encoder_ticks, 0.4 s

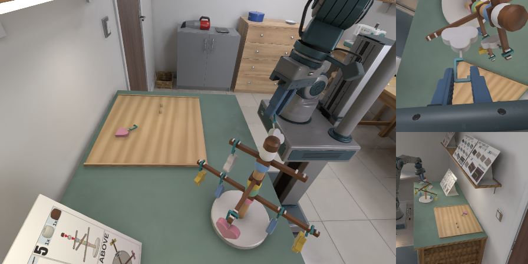R joints -11 10 47 101 -18 68 123, 357 339 351, 18 -2 -98, 84 52 14, 22. Torso joints 544. Base. Camera 587 721 597, -10 -76 -64, -99 6 8
1918,2165,2587,3200,1842,2824,3446,22,544,0,0,2048

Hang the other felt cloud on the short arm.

1597,2357,2601,3078,1557,3075,3666,0,544,0,0,2048
